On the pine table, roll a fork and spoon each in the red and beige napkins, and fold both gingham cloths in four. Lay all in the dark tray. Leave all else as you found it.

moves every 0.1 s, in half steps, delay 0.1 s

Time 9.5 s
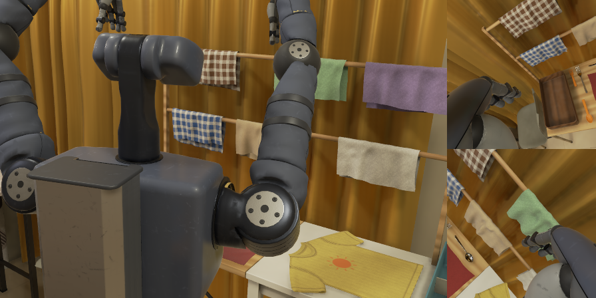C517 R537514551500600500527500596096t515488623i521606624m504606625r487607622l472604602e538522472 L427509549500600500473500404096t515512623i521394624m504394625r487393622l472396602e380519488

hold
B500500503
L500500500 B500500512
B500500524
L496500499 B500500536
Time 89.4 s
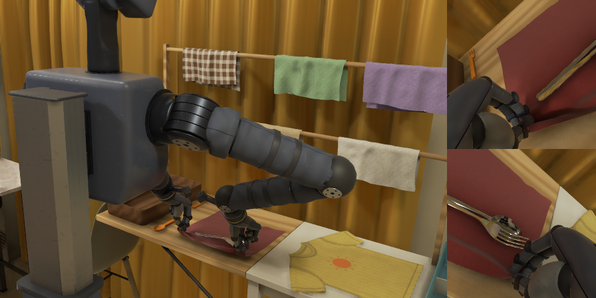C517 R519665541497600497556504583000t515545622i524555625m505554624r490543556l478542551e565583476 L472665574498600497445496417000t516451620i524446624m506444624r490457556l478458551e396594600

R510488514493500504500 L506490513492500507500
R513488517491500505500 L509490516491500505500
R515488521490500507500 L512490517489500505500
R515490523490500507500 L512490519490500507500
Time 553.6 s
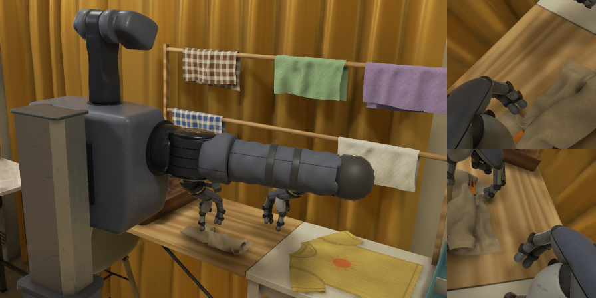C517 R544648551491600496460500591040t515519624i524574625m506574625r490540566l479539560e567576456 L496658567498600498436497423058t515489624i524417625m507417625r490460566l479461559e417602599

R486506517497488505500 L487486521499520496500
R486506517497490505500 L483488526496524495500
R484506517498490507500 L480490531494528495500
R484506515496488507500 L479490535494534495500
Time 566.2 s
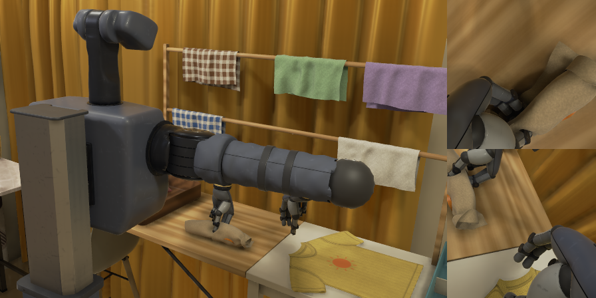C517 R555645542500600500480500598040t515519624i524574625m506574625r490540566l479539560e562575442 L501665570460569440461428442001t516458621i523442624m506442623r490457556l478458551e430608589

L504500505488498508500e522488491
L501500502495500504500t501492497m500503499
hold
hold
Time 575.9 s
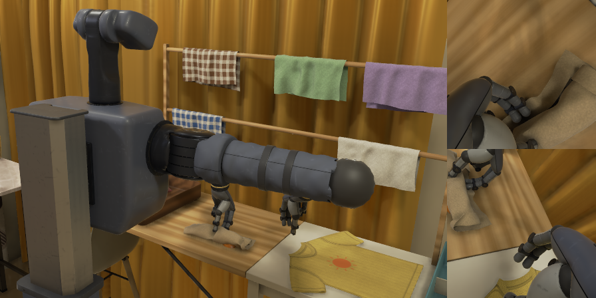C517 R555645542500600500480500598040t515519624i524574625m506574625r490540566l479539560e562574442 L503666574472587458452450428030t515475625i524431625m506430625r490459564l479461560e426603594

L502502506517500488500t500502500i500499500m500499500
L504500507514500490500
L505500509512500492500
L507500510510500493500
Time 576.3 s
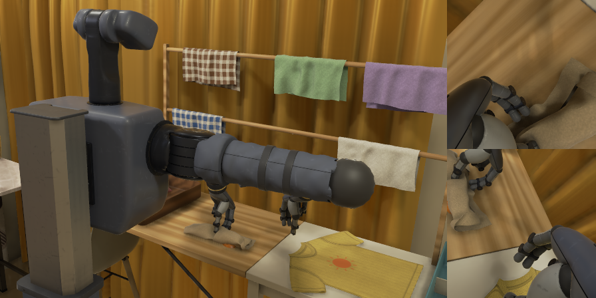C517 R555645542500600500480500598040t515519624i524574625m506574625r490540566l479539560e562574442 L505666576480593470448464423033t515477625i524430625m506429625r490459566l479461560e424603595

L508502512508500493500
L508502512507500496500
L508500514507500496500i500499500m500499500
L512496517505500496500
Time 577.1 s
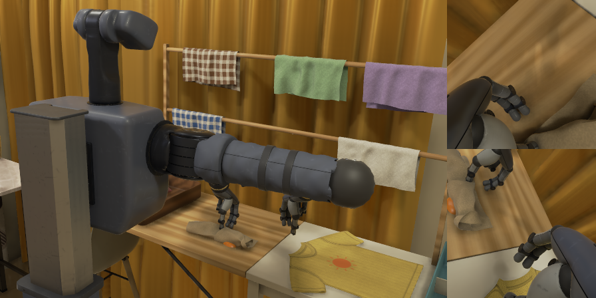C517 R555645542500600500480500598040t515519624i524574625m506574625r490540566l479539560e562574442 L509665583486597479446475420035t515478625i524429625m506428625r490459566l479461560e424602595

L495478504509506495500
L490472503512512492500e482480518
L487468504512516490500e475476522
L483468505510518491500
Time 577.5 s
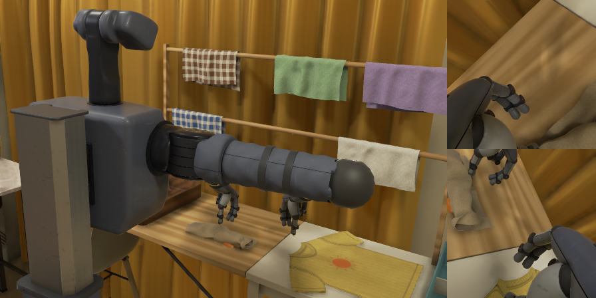C517 R555646542500600500480500598040t515519624i524574625m506574625r490540566l479539560e562575442 L508660584490599488440484422040t515480625i524426625m506426625r490459566l479461560e422599598

L481472506510520491500t500503500i500497500m500497500
L477476507507524494500t500505500i500495500m500495500
L471480509505526494500
L461482510502530493500
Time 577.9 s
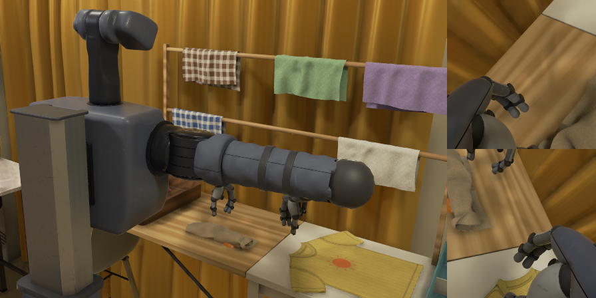C517 R555645542500600500480500598040t515519624i524574625m506574625r490540566l479539560e562575442 L504654586495600495427493433047t515484625i524422625m506422625r490459566l479461560e415595602

L453482512500532494500
L450482513498534494500
L449484511498534494500e422476517
L452486508498532494500
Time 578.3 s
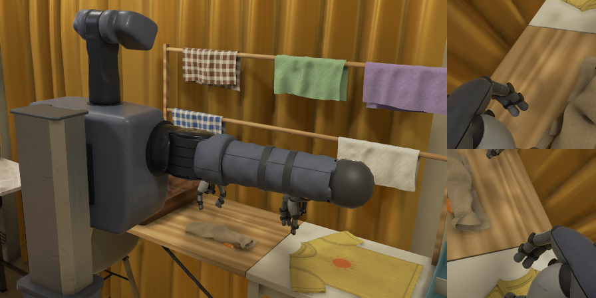C517 R555645542500600500480500598040t515519624i524574625m506574625r490540566l479539560e562575442 L494650588499600497412498453050t515485625i524421625m506421625r490459566l479461560e399592607

L459488508498528494500
L469492507497520497500
L480496504498512499500
L490498501498506501500
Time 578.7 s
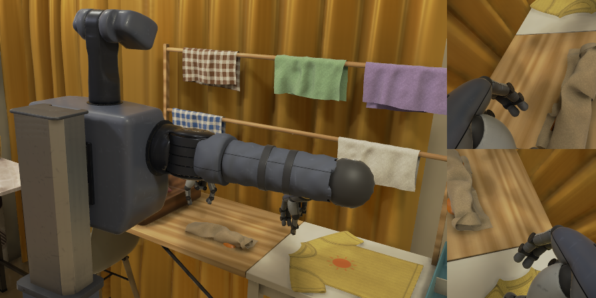C517 R555645542500600500480500598040t515519624i524574625m506574625r490540566l479539560e562574442 L486648590502600496405500470050t515485625i524421625m506421625r490459566l479461560e386588609

L498500501500502500500
hold
L500500500
Rt500496500i500504500m500504500 Lt500503500i500497500m500497500
R498500501500498500500t500487500i500512500m500513500 Lt500508500i500492500m500492500
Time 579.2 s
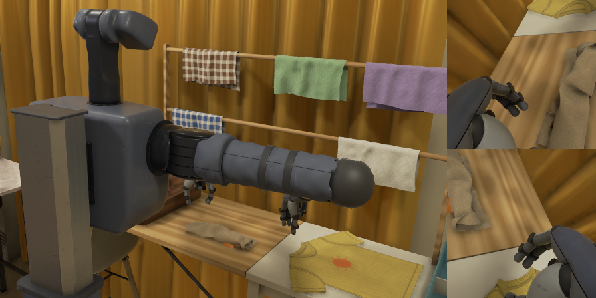C517 R555645542500600500480500598040t515519624i524574625m506574625r490540566l479539560e562574442 L485648590502600495404500472050t515485625i524421625m506421625r490459566l479461560e384588609

R496500501500496500500i500512500
R495500504500490500500
R491500505502486499500 L500502500500498500500
R489500505502482499500
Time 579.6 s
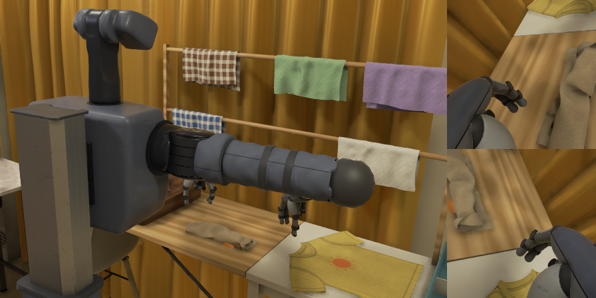C517 R554645542500600500476500597064t515507624i524586625m506587625r490540566l479539560e563574443 L485648590502600495404500472064t515492625i524413625m506413625r490459566l479461560e384588609

R488500508500478500500 L499500498498498501500
R486500508499474498500 L499500498498496501500
R484502509499472498500 L501502498500496500500
R482502510500470500500 L501502496500496500500
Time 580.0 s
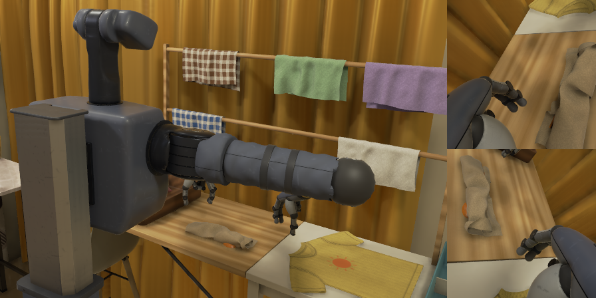C517 R551646543501600500460500592066t515506624i524587625m506587625r490540566l479539560e564575446 L485648590502600495405500469065t515493625i524413625m506413625r490459566l479461560e384588609

R482502510502468499500 L499502498500494500500
R480502510502468499500 L499502498500494500500
R480502510500468500500 L499502498499496498500
R480502510499466498500e512498532 L499502498498496499500
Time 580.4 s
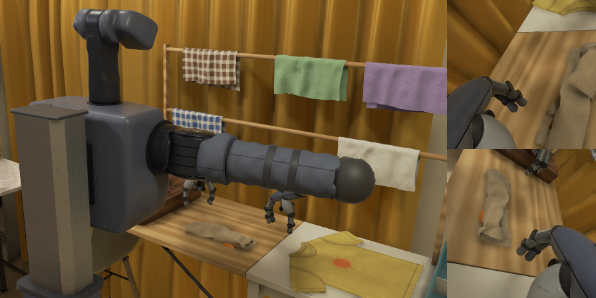C517 R547646546502600502440500580066t515506624i524587625m506587625r490540566l479539560e566576452 L485649589502600495406500466065t515493625i524413625m506413625r490459566l479461560e385589609

R480500510501466498500 L499502498498494501500
R481500512502468499500 L501502496500494500500
R480504510500470500500 L501502496500494500500
R480502510500470500500 L501502496500494500500
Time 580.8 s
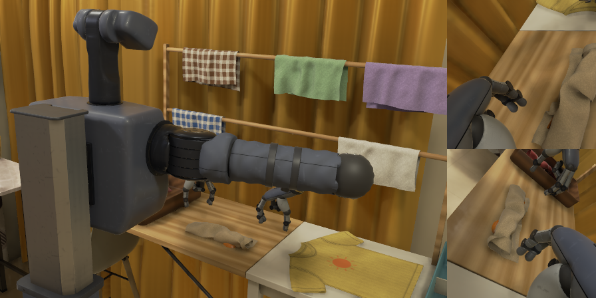C517 R543646548502600503421500562066t515506624i524587625m506587625r490540566l479539560e568576459 L485649589503600494407500462065t515493625i524413625m506413625r490459566l479461560e385591609

R480502510502470499500 L501502496499492498500
R478504511502470499500 L501502496499490498500
R476506511501470498500 L503502495499490498500
R477504513501468498500 L503504495499488498500
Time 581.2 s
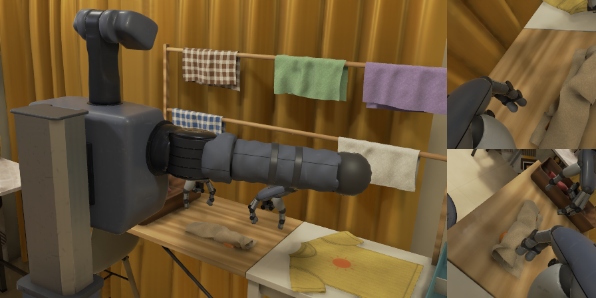C517 R539647551502600504409500541066t515506624i524587625m506587625r490540566l479539560e569578466 L485650588504600494410501456065t515493625i524413625m506413625r490459566l479461560e386592608

R477504513502466499500 L502504493499486498500
R474506512502466499500 L502504493499486498500e510504499
R474508512502468499500 L504504493499486498500
R474508512502468499500e499502544 L504506493499486498500
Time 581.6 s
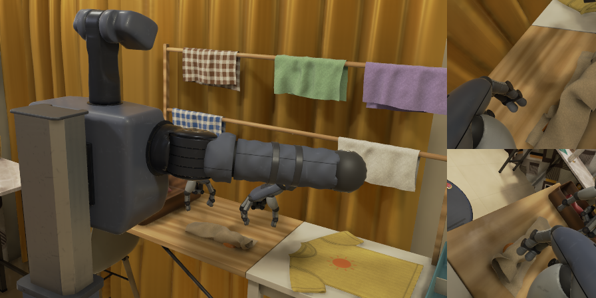C517 R533648554502600506401501517066t515506624i524587625m506587625r490540566l479539560e569579475 L486651586506600493415502448065t515493625i524413625m506413625r490459566l479461560e387595608

R477508513502466499500e497502547 L504506493499486498500
R477506513501466498500e496506543 L502506493499486498500
R478508511501468498500e494508543 L502506493501488498500
R480508510502470499500e494504542 L504506493501488498500
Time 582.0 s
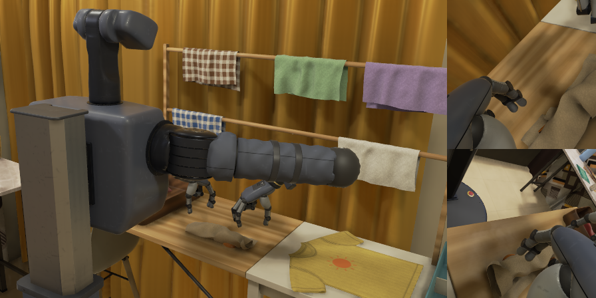C517 R528650556501600508400501491066t515506624i524587625m506587625r490540566l479539560e569581485 L487652585508599494421503439066t515493625i524413625m506413625r490459566l479461560e390597607

R480508510502470499500 L506506492500488500500
R480508510502470499500 L506506492500488500500
R482510510500470500500 L506508492499490498500
R482512510502468499500 L506510492499490498500
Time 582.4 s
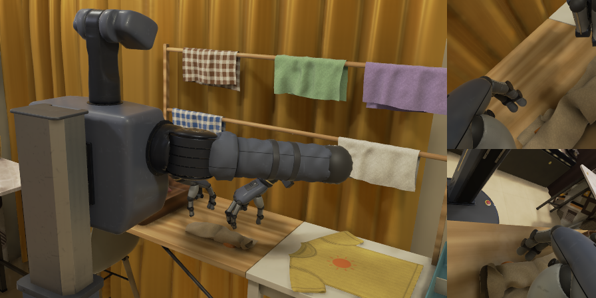C517 R523652559499600509405502468066t515506624i524587625m506587625r490540566l479539560e567582494 L488653583510599495427504432066t515493625i524413625m506413625r490459566l479461560e393600606

R480512510502466499500 L506512492500488500500
R480512510502466499500 L508512491502488499500
R482514510502468499500e486502542 L507512489501488498500
R484516509502468499500 L507512489499488498500
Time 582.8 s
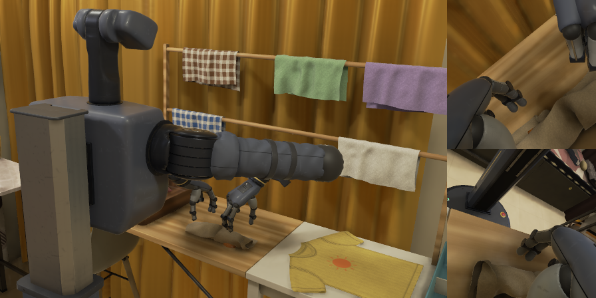C517 R519655561497599510417503445066t515506624i524587625m506587625r490540566l479539560e564584503 L490656581511599496433505426066t515493625i524413625m506413625r490459566l479461560e396604604

R484514509502468499500 L508512491500490500500
R483512507502472499500 L508512493500490500500
R485512507502474499500 L508512491500490500500
R489512505502478499500 L506510492500492500500
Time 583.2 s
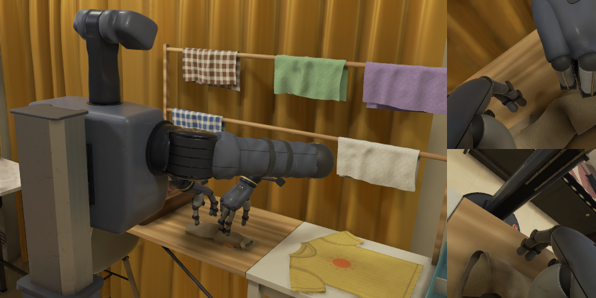C517 R515658563494599510432504427066t515506624i524587625m506587625r490540566l479539560e561585511 L492658580512599497440505420066t515493625i524413625m506413625r490459566l479461560e400608602

R491508505502482499500 L505508494500494500500
R493506504502488499500 L503506495
R496504501500492500500 L501504498502498499500
R498502501
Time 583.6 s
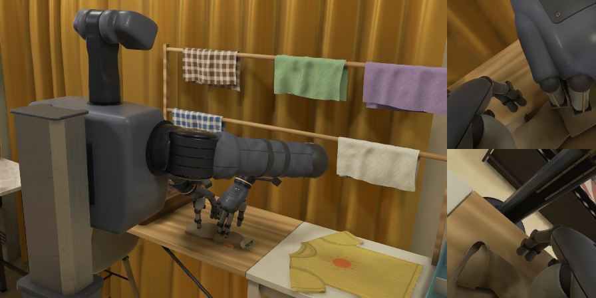C517 R513660564493599511443505418066t515506624i524587625m506587625r490540566l479539560e559587515 L493660578513599497444505417066t515493625i524413625m506413625r490459566l479461560e403610600

hold
hold
R500508500 L500508500
R500520500 L502518499
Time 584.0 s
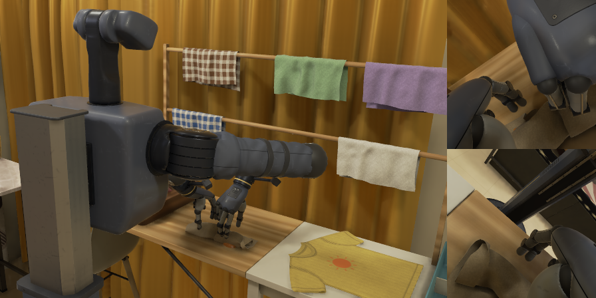C517 R513660564493599511444505417066t515506624i524587625m506587625r490540566l479539560e558587515 L493661578513599498444506417066t515493625i524413625m506413625r490459566l479461560e403610600

R499530498 L501528498
R500534500e495510506 L499534498e498510494
R500530500 L500532500
R498522501 L500522500
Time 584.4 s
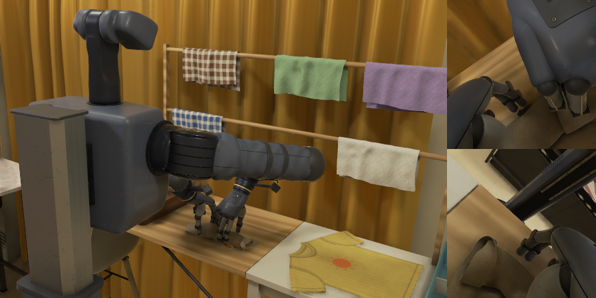C517 R513667564493599511444505417066t515506624i524587625m506587625r490540566l479539560e557589516 L493666578513599498444506417066t515493625i524413625m506413625r490459566l479461560e403612599

R500512500 L499512498
hold
hold
Rt500503500i500497500m500497500 Lt501498500i500503500m500503500
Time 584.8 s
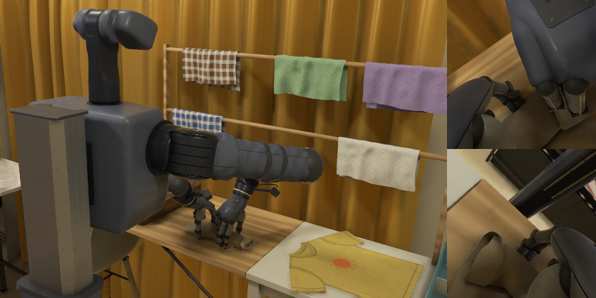C517 R513669564493599510444505417066t515506624i524587625m506587625r490540566l479539560e557591517 L493669578513599498444506417065t515493625i524413625m506413625r490459566l479461560e403614598

Rt500505500m500498500r500500499l500500499 Li500502500m500502500l500500499
Rt500510500i500494501m500496500r500500497l500501498 Lt501492500i500504500m500504500r500500498l500500498
Rt500514499i500492500m500494499l501500497 Lt501487499i499506500m500506499r500500497l501500497
Rt500501500i500496500m500497500r500500501l500500501 Lt501491499i500504500m500505499
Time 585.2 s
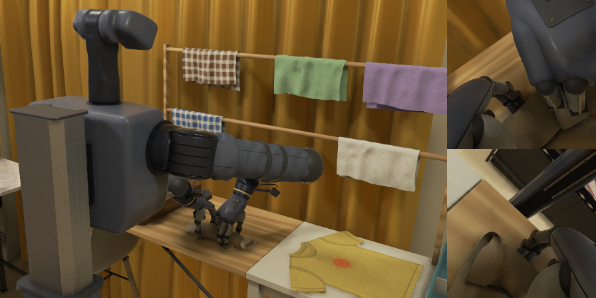C517 R513669564493599510444505417059t515511624i524585625m506585625r490540565l479539559e557591517 L493669578513599498444505417062t515492625i524415625m506415625r490459565l479461559e403614598

R501502502502500499500t500502500i500497500m500497500r500500502l500500501 Lt500490499i500507500m500507499r500500497l501499497
Rt500494500i500501500m500501500l500500502 Lt499506500i501499500m500499501r500500502l500500502
Rt500499500i500498500m500498500 Lt499504501i500501500m500500501l500500502
Li500499500m500499501r500501503l500501503
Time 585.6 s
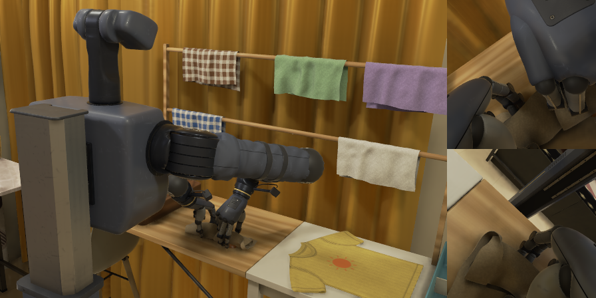C517 R513669564493599511444505417050t515516624i524581625m506581625r490540566l479539559e557591517 L493669578513599498444506417044t515481624i524422626m506421625r490460562l479460556e403614598

Rt500501500i500499500m500499500 Lt500498500i500502500m500501500r500500502
Rt500506500i500497500m500498500r500500499l500500499 Lt501492499i500504499m500504499r499500500l500500499
Rt500511499i500495500m500496499r500500497l500500497 Lt501487498i499507499m500506499r500500497l500500497
Rt501513498i500493500m500494499l501500497 Lt501487498i499507499m500507499
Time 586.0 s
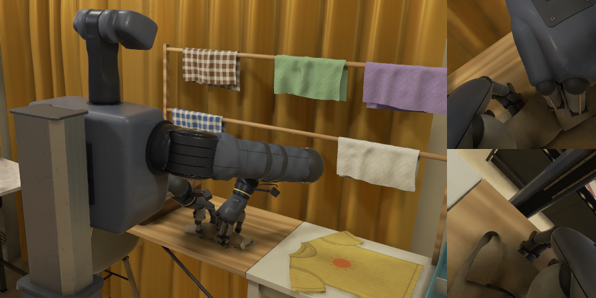C517 R513669564493599511444505417050t515515624i524581625m506580625r490540566l479539559e557591517 L493669578513599498444506417046t515482624i524422625m506421625r490460566l479461559e403614598

Rt501511498i499492499m500494499r500500497l501501497 Lt500492499r500500497l501500497
Rt500493501i500498500m500501501r500500502l500500502 Lt500498500i500503500r500500497l501499498
Rt499496501m500501501r500500503l500500503 Lt500499500r500500498
Rt500502500i500497500m500499500r500500502l500500502 Lt500502500i500501500m500501500r500500501l500500501
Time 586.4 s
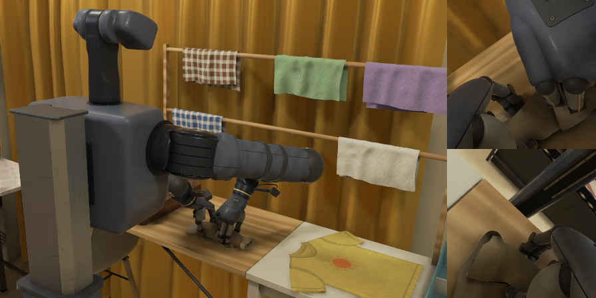C517 R513669564493599511444505417035t516525623i523576625m506574624r490540563l479539556e557591517 L493669578513599498444506417033t515474623i523427625m506426625r490460562l479461555e403614598

Rt500508499m500496499r500501498l500501498 Lt500499500r500500505l500501505
Rt500508499i500496500r500500497 Lt500494499i500502500m500503500r500499503l500501503
Rt500506499i500496500m500497500r500500497 Lt501488498i500505499m500505499r500499498l500499499
Rt500503500r500500497l500500498 Lr500500497l501500497
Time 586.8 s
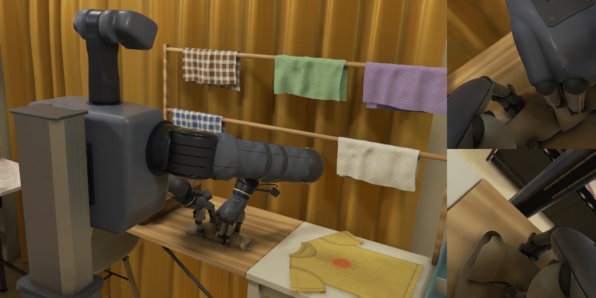C517 R513669564493599511444505417032t515526623i523575625m506572624r490541563l479540557e557591517 L493669578513599498444506417033t515475624i523427625m506427625r490460565l479461558e403614598

Lm500505499r500500497l501500497
Rt500504500i500496500m500498500r500501498 Lt500491498i500505500m500505499r499500497l500500498
Rt500506499i500495500m500497500l501501499 Ll500500498
Ri500495499r499501499 Lt500490498r500500497l500500498
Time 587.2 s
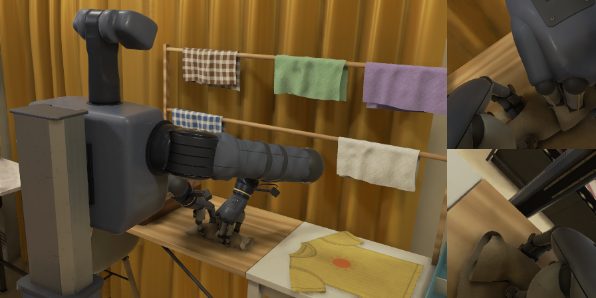C517 R513669564493599511444505417030t515527624i524574625m506571625r490541560l478540555e557591517 L493669578513599498444506417029t516472624i523428625m506428625r490460561l479461555e403614598

Rt500508498i499494499m500495499r499501498l500501498 Li499506499m500505499r500499497l500499498
Rt500509498i499493499m500495499 Lt501491498i499506499m500504499l500499498
Rt500510498i499493499r500501498l500500498
Rt500510498m500495499r500501498 Li500506499r500499499l500499499
